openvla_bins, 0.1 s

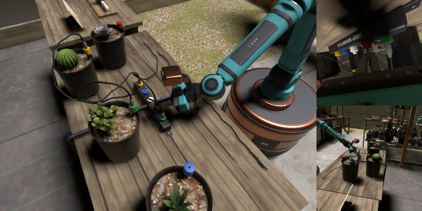R 0 -7 786, -91 27 33, 0 78 -63, 12. Camera 685, -1 -63 -78

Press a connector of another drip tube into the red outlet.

128 128 128 128 128 128 0
